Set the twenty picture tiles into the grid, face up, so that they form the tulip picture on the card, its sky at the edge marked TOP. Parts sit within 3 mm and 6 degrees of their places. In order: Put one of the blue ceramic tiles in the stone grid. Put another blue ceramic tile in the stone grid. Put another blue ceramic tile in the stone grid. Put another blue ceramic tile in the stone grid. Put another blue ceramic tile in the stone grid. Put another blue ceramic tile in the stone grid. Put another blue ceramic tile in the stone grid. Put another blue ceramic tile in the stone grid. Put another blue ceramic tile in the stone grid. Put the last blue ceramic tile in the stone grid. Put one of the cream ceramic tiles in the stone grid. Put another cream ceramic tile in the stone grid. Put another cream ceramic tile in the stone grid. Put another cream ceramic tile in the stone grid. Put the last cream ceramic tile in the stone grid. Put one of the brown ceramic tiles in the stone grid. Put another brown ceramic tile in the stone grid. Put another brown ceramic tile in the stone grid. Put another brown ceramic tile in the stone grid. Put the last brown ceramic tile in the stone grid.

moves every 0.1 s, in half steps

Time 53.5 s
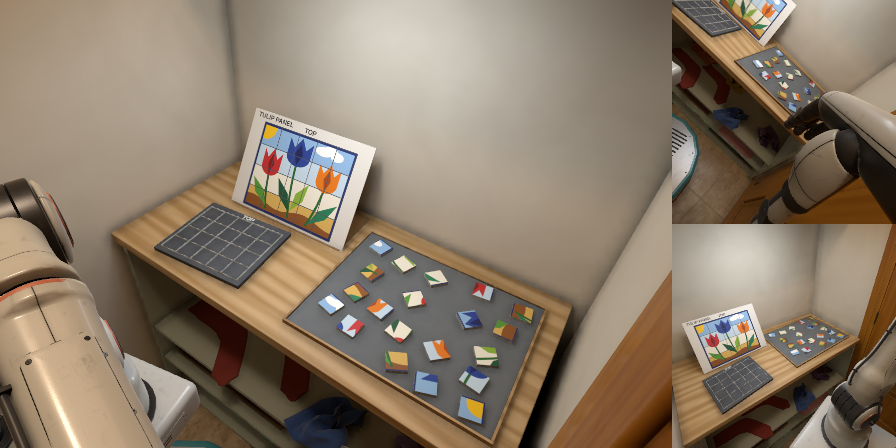C539 R498649289499600501538500592137t521485675i530648677m506649678r482650673l460647646e423577334

R499502502
Ri499500500m500498500
Ri497500500m500473498r500485502l500497502
Ri494500500m501437479r501441491l502469509
Ri493500499m502424446r502417458l509424494
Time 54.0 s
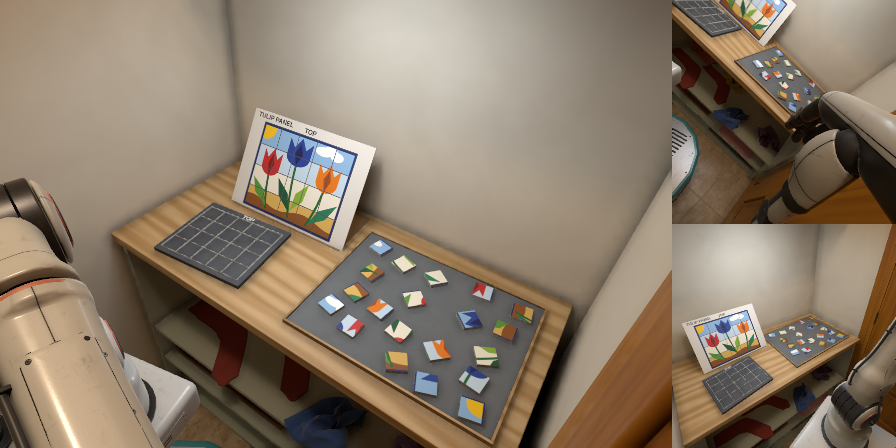C539 R498649289499600501538500592126t521485675i527648677m506615673r482625674l461637651e423577334

Rm503446440r503431425l510415454
Rm502479458r502470436l506447436
Rl501487453
Rm500499491r501500492l500501479
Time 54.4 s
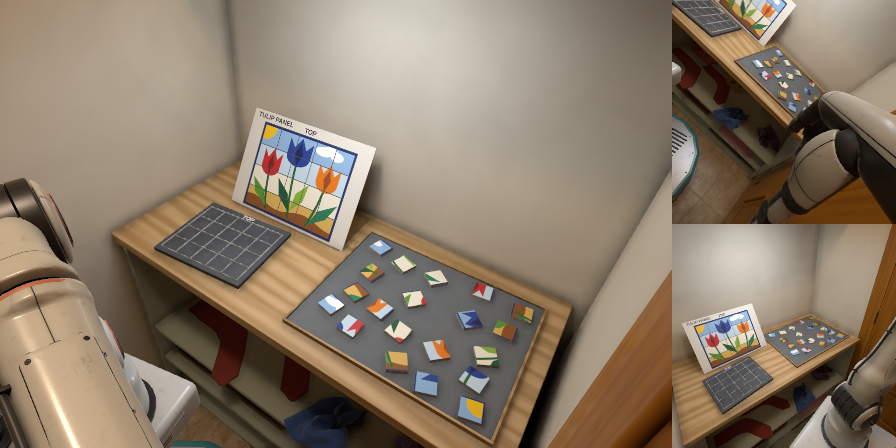C539 R498649289499600501539500592097t521484675i522643678m509562613r485557599l469553598e423577334

Ri500501500m500500494r501500497l501501493
R500504510500498500500t500506501i500496500l501501495
R498506524500496500500t500511501i500490500
R496508543500490500500t500513501i500488500
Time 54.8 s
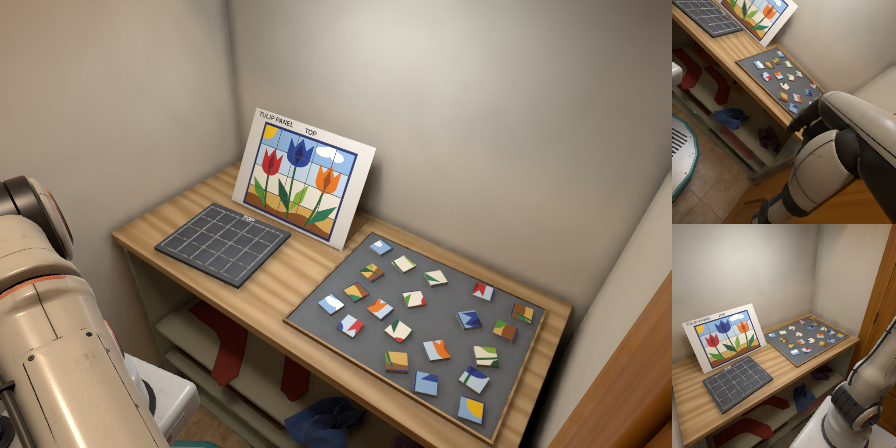C539 R498649291499600501537499593088t522491676i522637678m509562606r486557594l470555585e422577335

R492512563500486500500t500513500i500489500
R491516583500482500500t500512500i500488500
R489518598500478500500t500512500i500488500
R489520605500478500500t500513500i500489500
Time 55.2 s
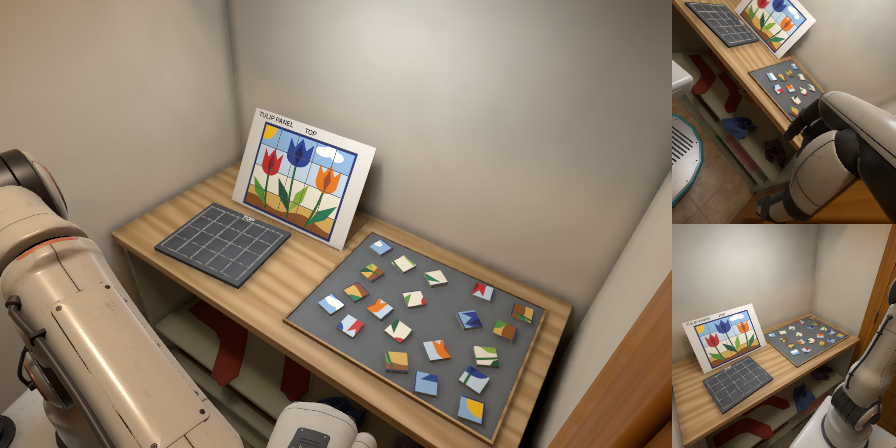C539 R496652308499600500524500597064t522507677i522621678m509562606r486557594l470556585e417574344

R489520608500478500500t500512500i500488494
R489520608503476500500t500510499i500488488
R488520609503476500500t500509494i501489482
R488522609503476500500t500510486i500497491
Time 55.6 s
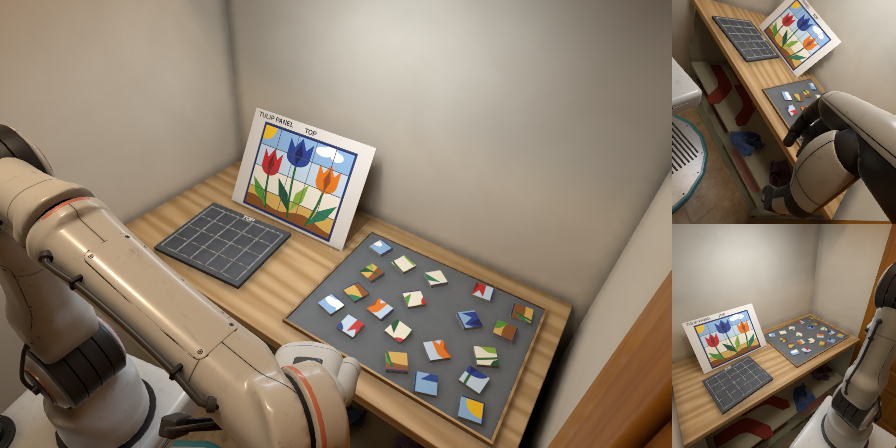C539 R493657332500600499506501600041t522521675i522604665m509562606r486557594l470556585e410572353

R488520609503476500500t501508483i501498493
R489520610504476501500t500503491i500499497
R489520608503478500500t500501497i500498498
R489522608503478500500t499503500i500497499m500500498r500500498l501500499
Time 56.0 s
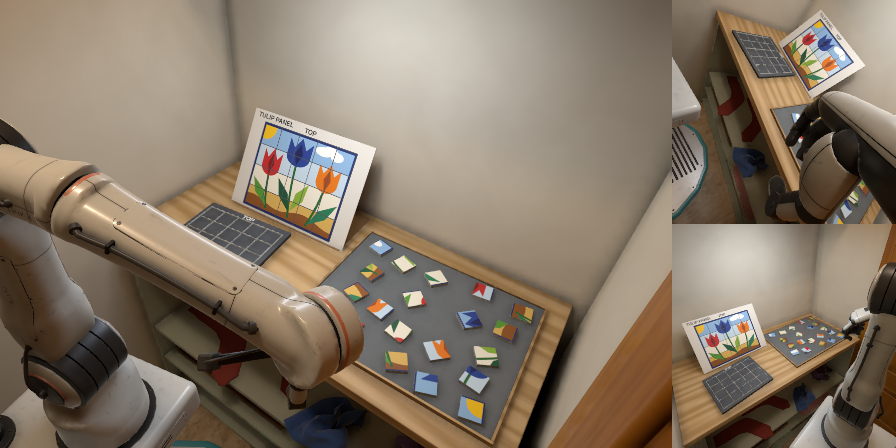C539 R490661355499600498488502599032t522529661i523602659m509562606r486557594l470556585e405572356

R489520608506478499500t500502496i500501500m500499500r499500500l501500500
R489520608506478499500t500502500i500498499m500499499r500500499
R489520608504476498500t501499498i500502500m500500501r500500501l500500501
R489520608504476498500i500501500
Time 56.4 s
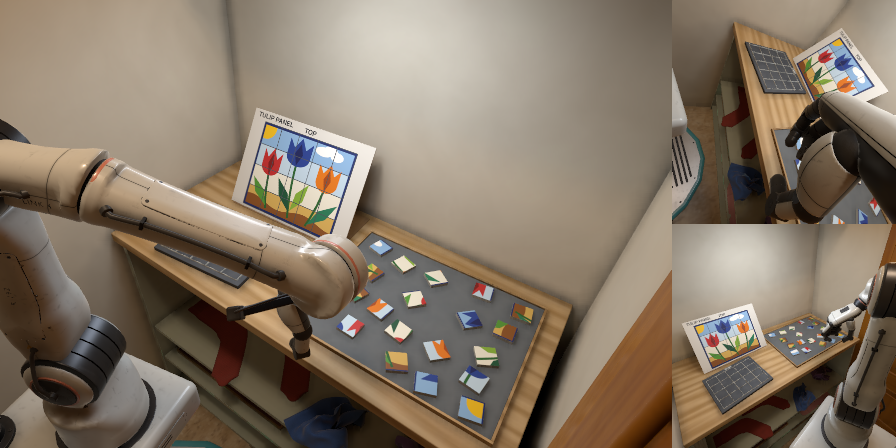C539 R488665376499600498473502596029t522531659i523601658m509561605r486557593l470556584e404572357

R488522609506478499500
R489522608506478499500t500500499
R489520610504476498500
R490520609504476498500
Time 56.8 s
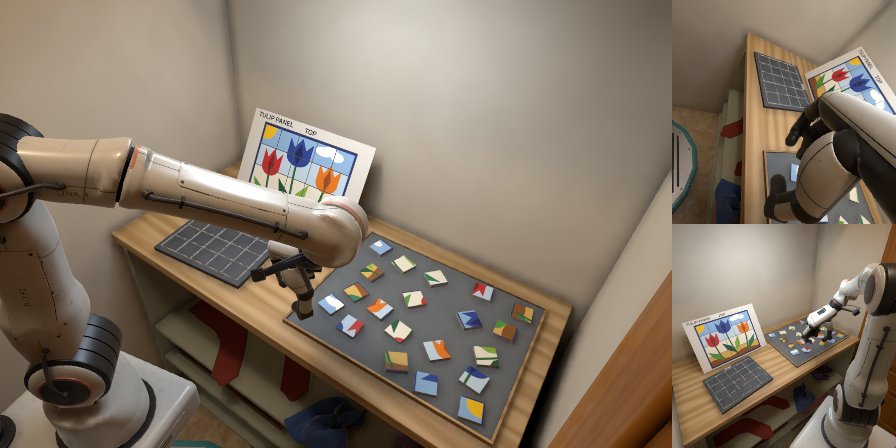C539 R485670403500600498454502589030t523531657i523602658m509562606r486557594l470556585e409572358

R489520610506478499500
R490520603506478499500
R491518596506480499500
R492516582504484501500
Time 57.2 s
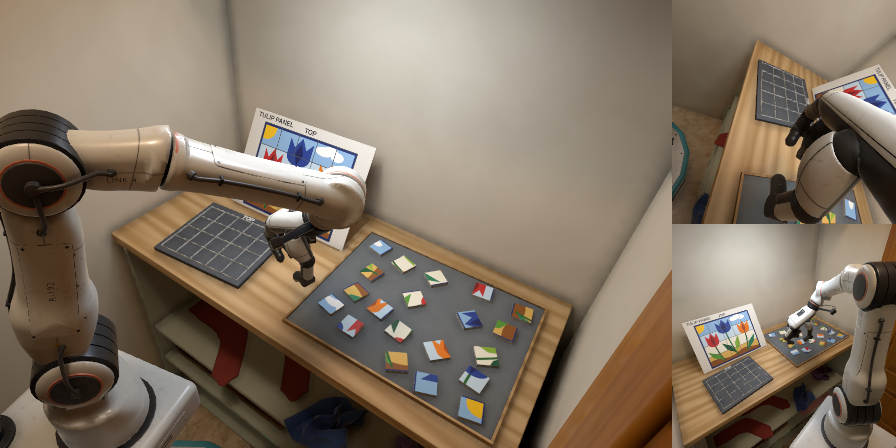C539 R482674425500600498439501579030t523531657i523602658m509562606r486557594l470556585e418573363

R493512562503488500500
R497508541504492498500
R498504524506496499500
R501502511504498501500
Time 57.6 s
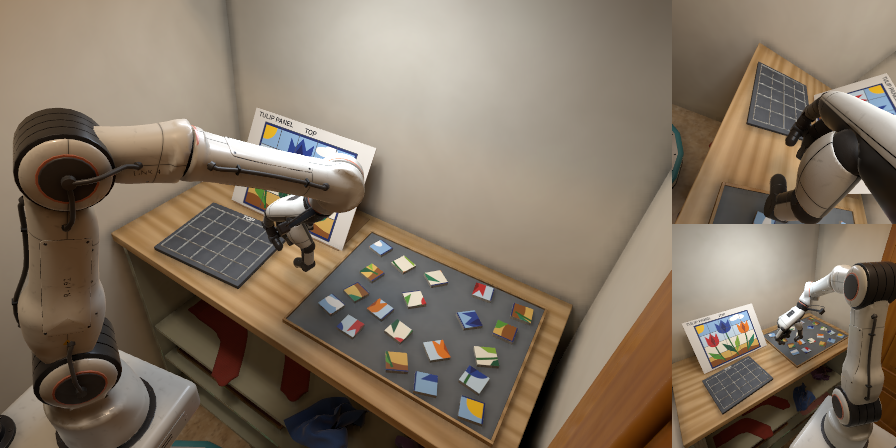C539 R481676435500600499434501575030t523531657i523602658m509562606r486557594l470556585e423575367

R500502503
hold
hold
hold
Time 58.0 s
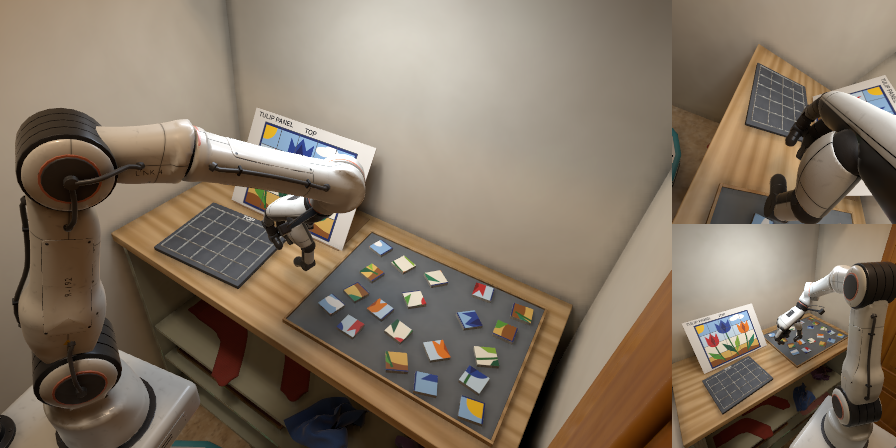C539 R481676436500600500433500575030t523531657i523602658m509562606r486557594l470556585e423575368

hold
hold
R500504500
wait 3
B501495500
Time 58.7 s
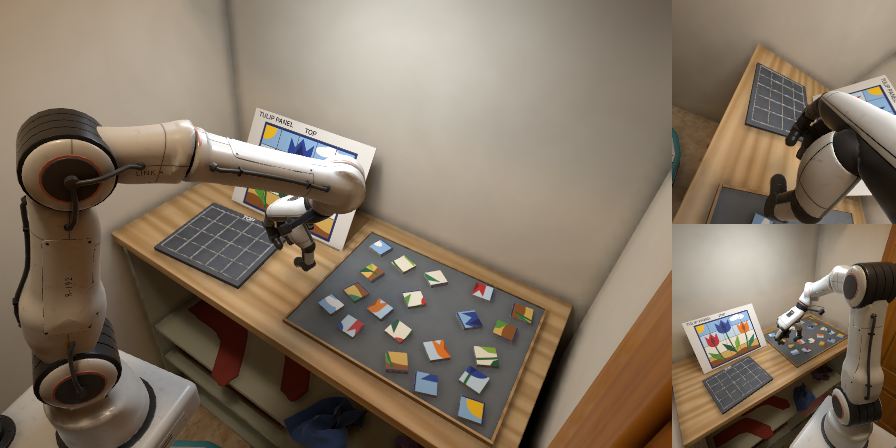C539 R481676436500600500433500575030t523531657i523602658m509562606r486557594l470556585e423575368

B505483500
B510468500
R504502498500500500500 B513457499
B513455499
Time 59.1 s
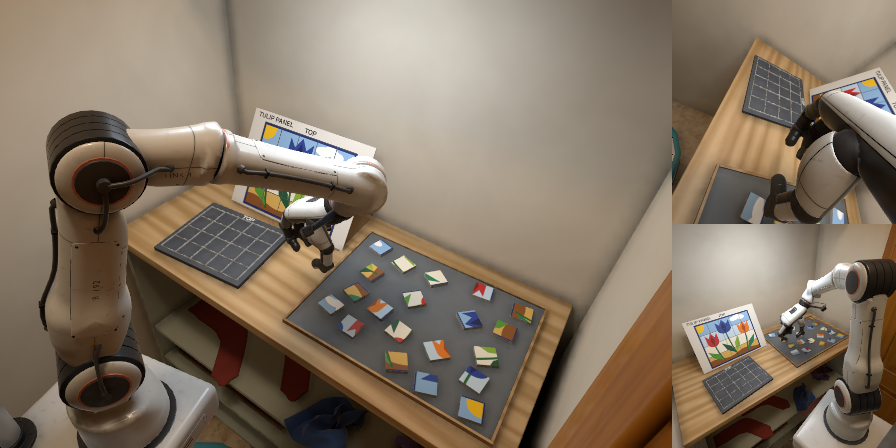C539 R494676434500600500434500575030t523531657i523602658m509562606r486557594l470556585e436575366

B512461499
B508474500
hold
hold
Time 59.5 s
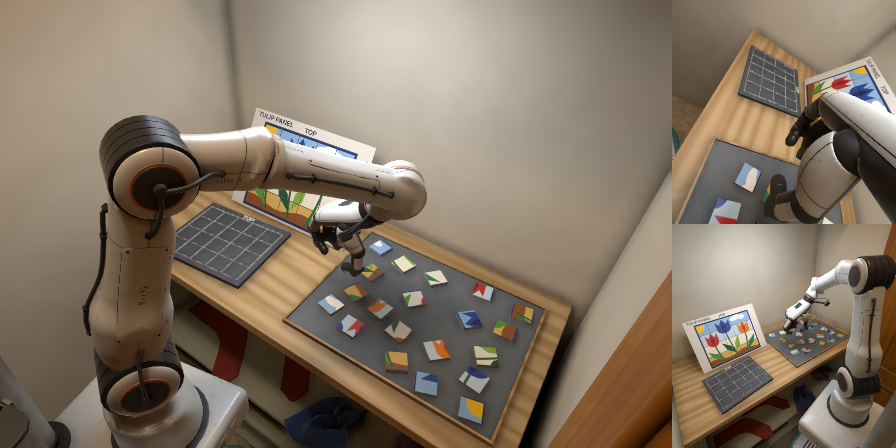C539 R507676433499600500434500575030t523531657i523602658m509562606r486557594l470556585e448575365

hold
hold
hold
R500506500
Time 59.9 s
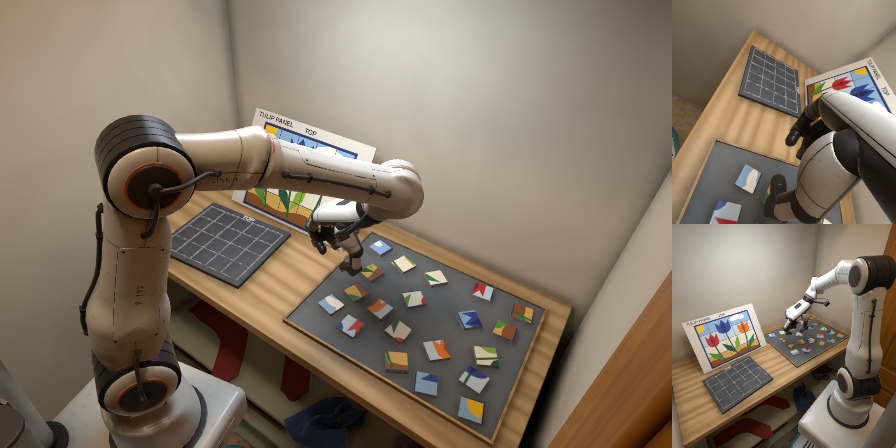C539 R506676433500600500434500575030t523531657i523602658m509562606r486557594l470556585e448575365

R500516500e500516500
R498532499e500532500
R498544499e500542500
R500552500e503542503
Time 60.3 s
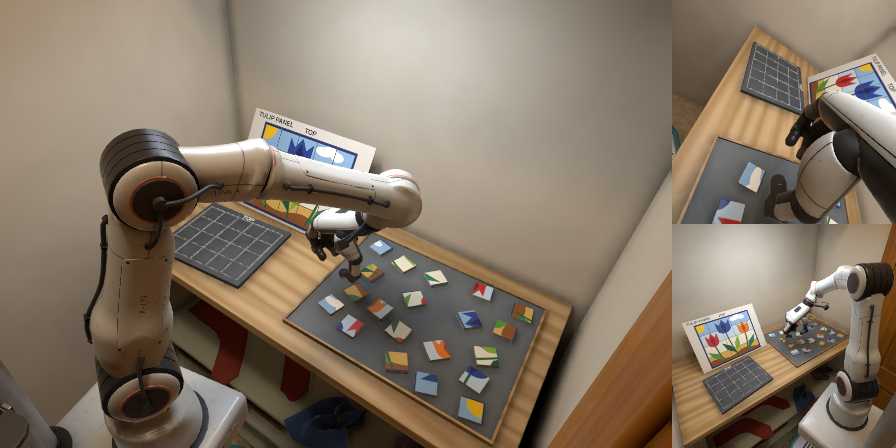C539 R506682433500600500434500575030t523531657i523602658m509562606r486557594l470556585e448580365

R500552500e503542503
R500546500e500540500
R498540499e498540499
R498538499e498540499
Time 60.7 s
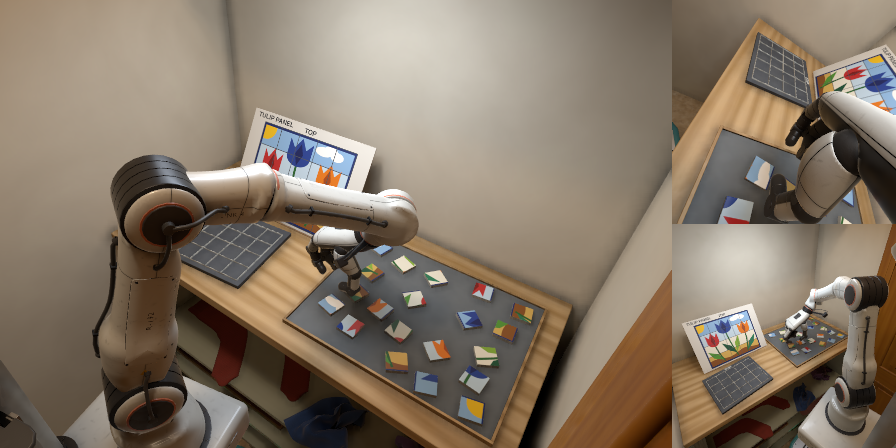C539 R506693433500600500434500575030t523531657i523602658m509562606r486557594l470556585e448590365

R500540500e500540500
R500540500e500540500
R500542500e500540500
R498540499e500540500
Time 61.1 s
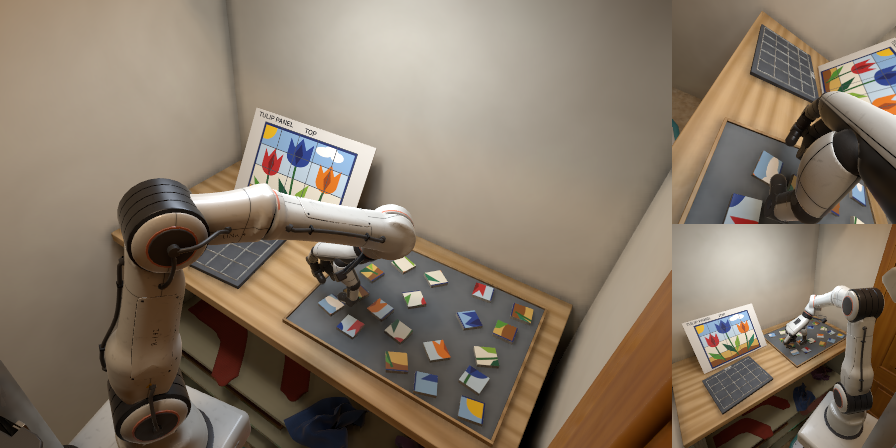C539 R506701433500600500434500575030t523531657i523602658m509562606r486557594l470556585e448598365

R498532499e497540497
R500518500e497528497
hold
hold
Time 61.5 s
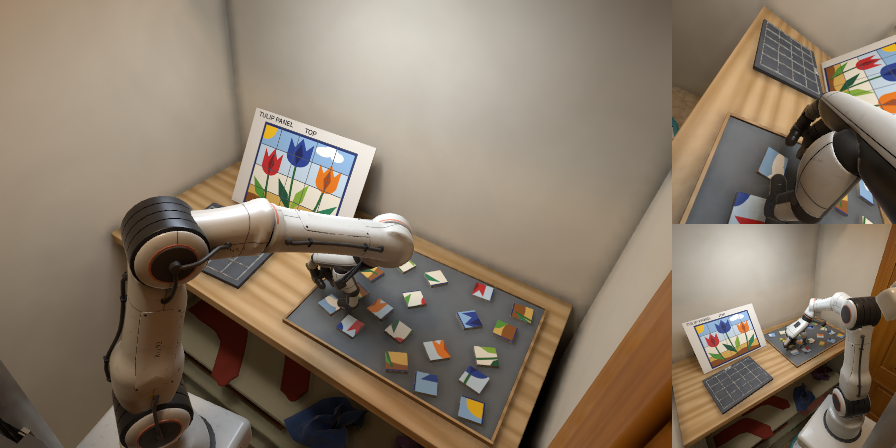C539 R506705433500600500434500575030t523531657i523602658m509562606r486557594l470556585e448604365

hold
hold
R498506499
R494522501
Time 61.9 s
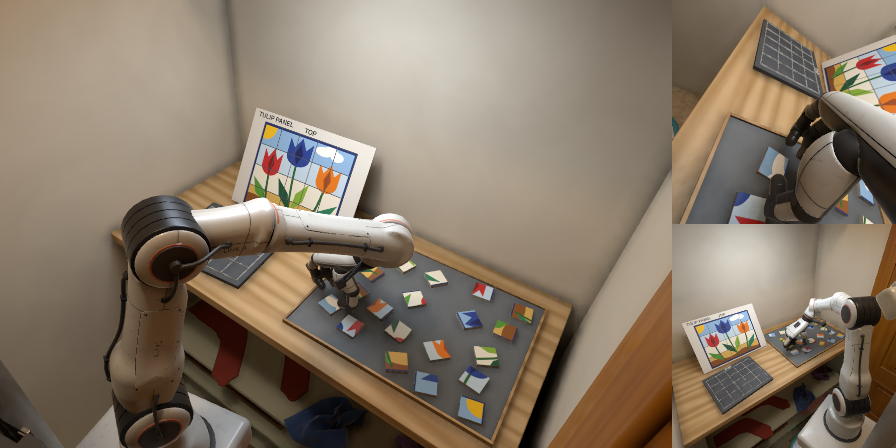C539 R506706433500600500434500575030t523531657i523602658m509562606r486557594l470556585e448604365

R490540502
R492544501500498500500
R497536500
R500526500
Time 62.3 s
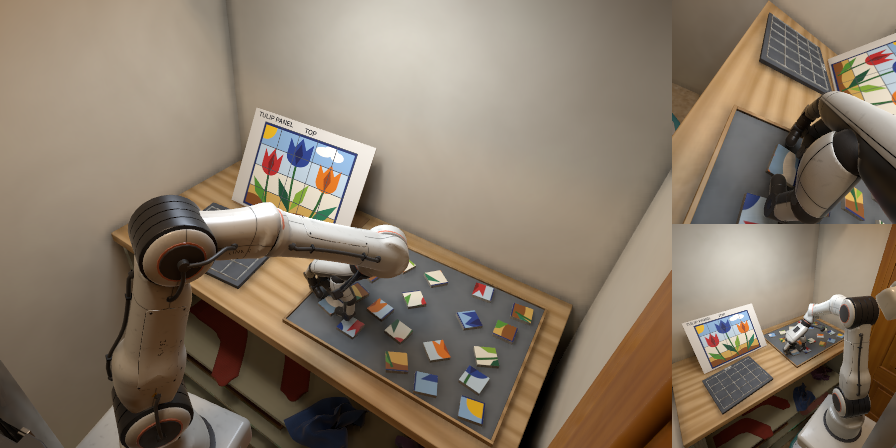C539 R505713433500600500433500574030t523531657i523602658m509562606r486557594l470556585e450605366

R498516499
R498514499
hold
Rt500500501
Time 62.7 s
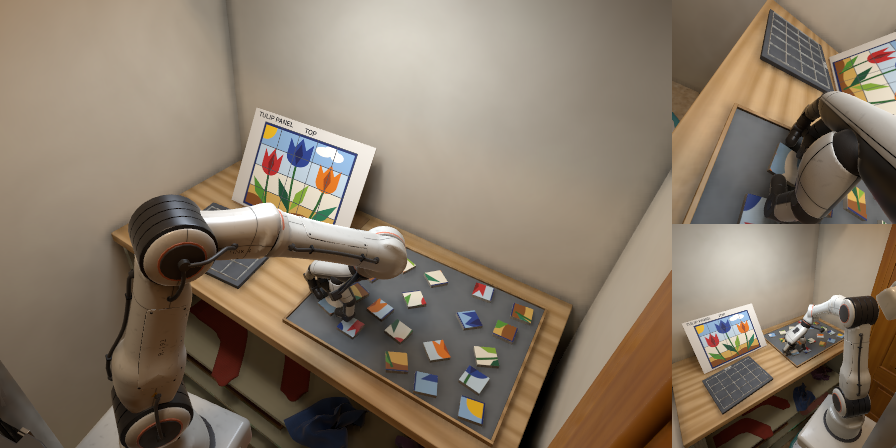C539 R504714433501600499433501574030t523531656i523602658m509562606r486557594l470556585e450605366

Ri500501501
R500512497t501503499i501498499
R500510497t501505498i501495499
hold
Ri500499499
Rt500500501i500498499m500500499r500500499l500500499
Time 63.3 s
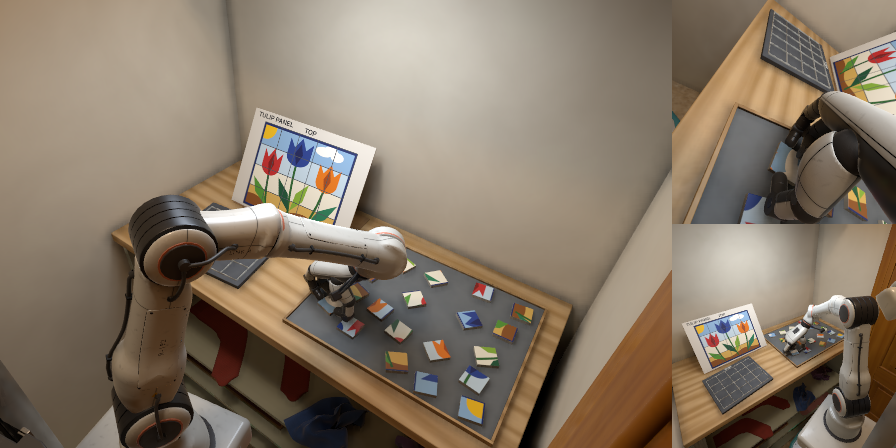C539 R504715433501600499433501574026t523533655i524599657m509562606r486557594l470556585e450605366

Rt500502500i500496498m500500496r500501497l500500497
Rt500504500i501493498m500499495r500500496l501500496
R501506498m500500495r500500496l501501496
Rt501506498i501493499m500500495r500500496l501501496
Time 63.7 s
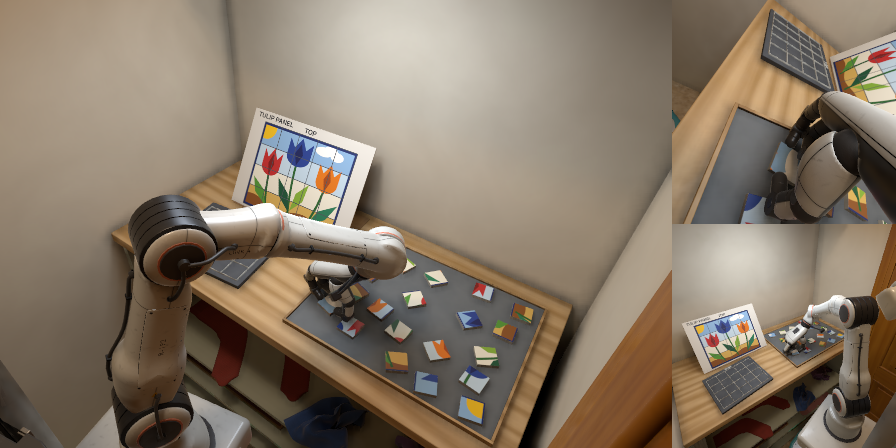C539 R504715433501600499433501574025t523533655i524597656m509562601r486557590l470556581e450605366

Rt501507498m500500496r500500496l501501496
R501498498m500500496r500501496l501501497
R497488500m501500496r500501496l500501497
R490476510m501500496r499501496l500501497
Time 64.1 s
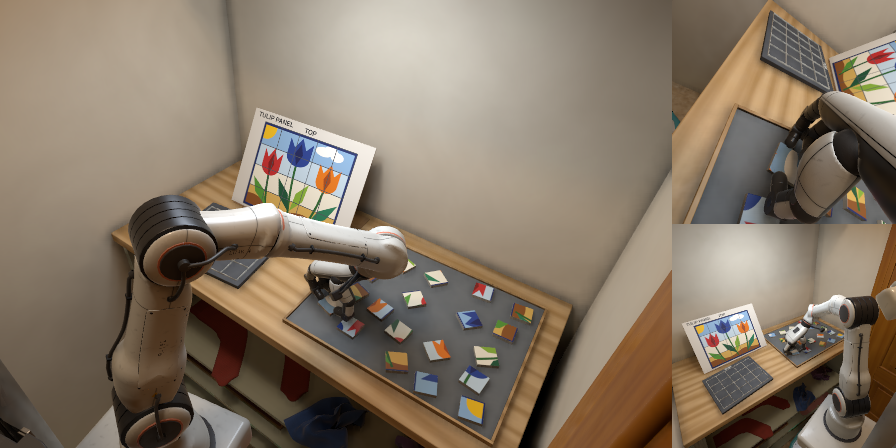C539 R504714433500600500433501574024t523534655i524596657m509562595r487558585l470558576e449605366

R482472522502498501500m500500496r499501496l500501497
R468470539502494501500m500501496r499501497l500501497
R455472554500492500500
R444476568500490500500m500502498r500502498l500501499
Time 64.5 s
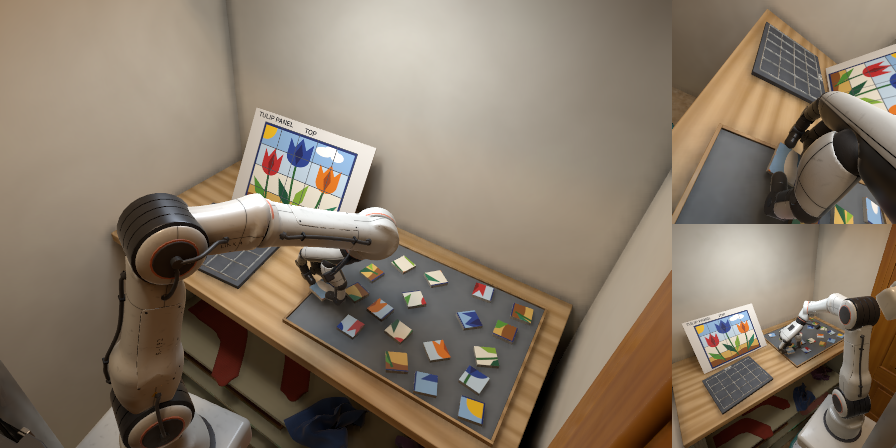C539 R499708440500600500431500572025t523534655i524596657m509563590r486558581l469559573e446604367

R438480575502488501500
R434490580502488501500
R432498579502488501500
R431502580502488501500
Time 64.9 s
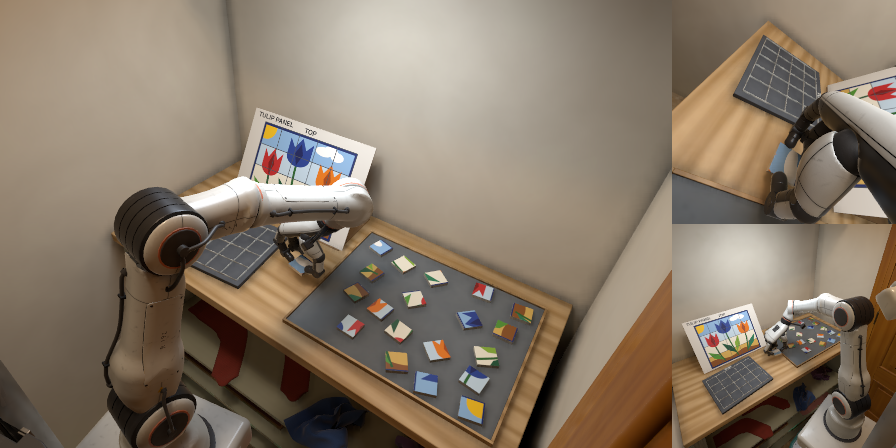C539 R483704459500600499424501565026t523534655i524596657m509564589r486560580l469560572e445605371

R434500580504490501500
R432502582504490501500
R432500582503488503500
R432502582502488501500
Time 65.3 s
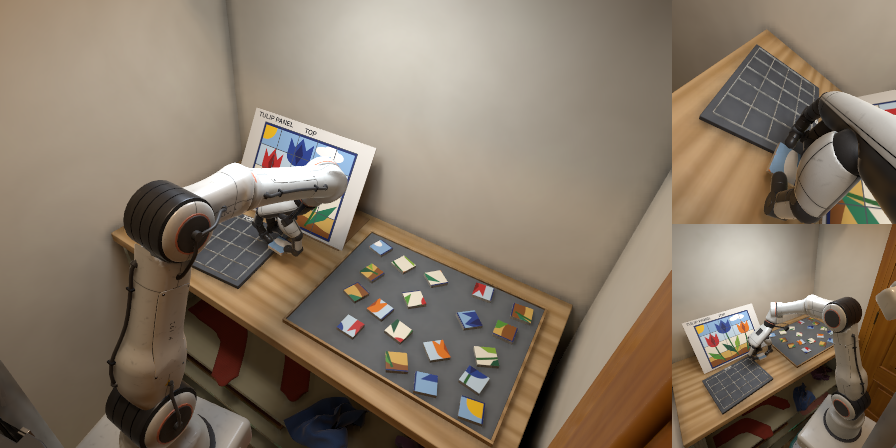C539 R468704476500600499418501558026t523534655i524596657m509564589r486560580l469560572e445607380

R434502580503488500500
R437502573504490501500
R441504568504490501500
R454510555504492501500
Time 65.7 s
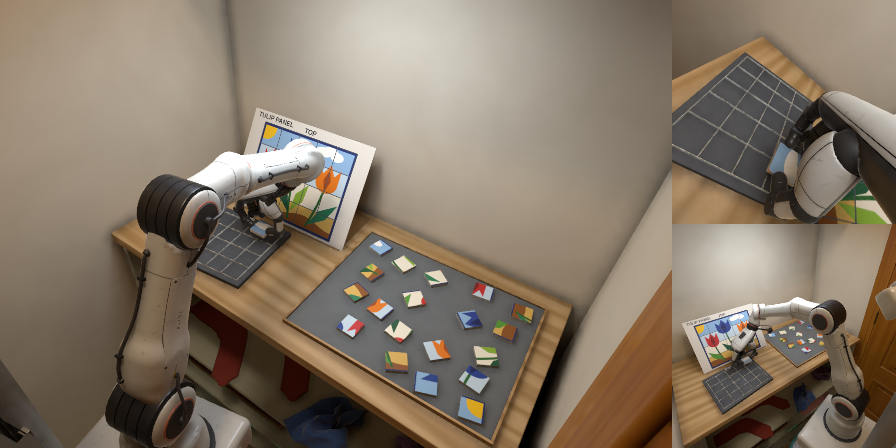C539 R454704493501600499414501551026t523534655i524596657m509564589r486560580l469560572e445611391

R467516540503494503500
R482514524
R491512514
R496506505503500500500
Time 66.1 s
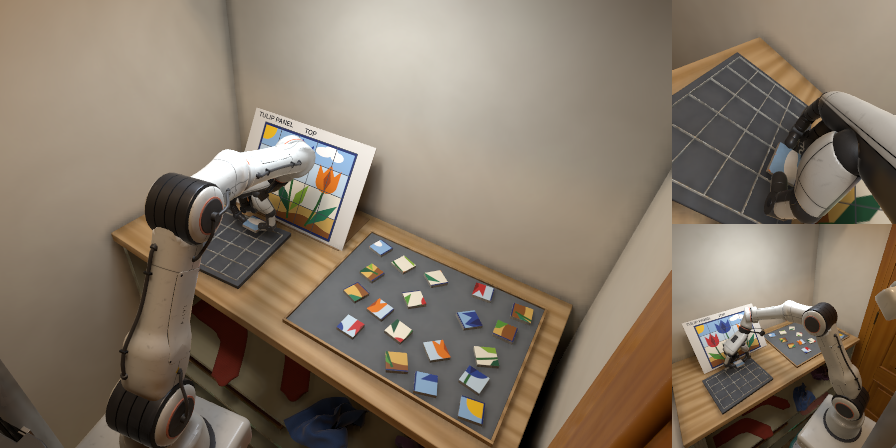C539 R449707499500600499412500548026t523534655i524596656m509564589r486560580l469560572e445614396

R500504500
hold
hold
R500508497497498503500
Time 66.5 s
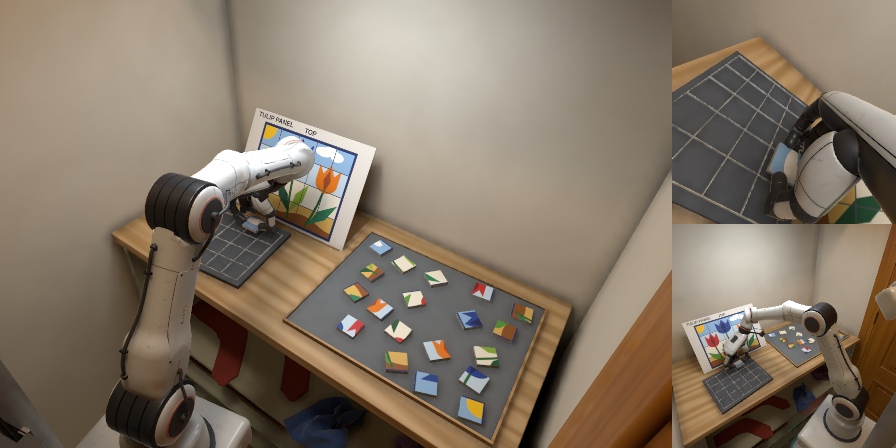C539 R449707500500600500412500548026t523534655i524596657m509564589r486560580l469560572e445613396

R498514499493494505500
R498518499492496504500
R498516499495498503500
R500512500
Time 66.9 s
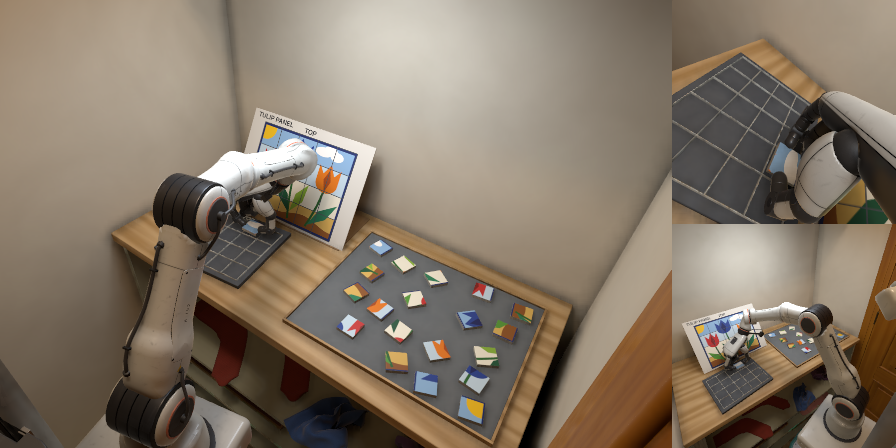C539 R448710499497600495411500545026t523534655i524596656m509564589r486560580l469560572e446616400

R501508498
R501506498
hold
hold
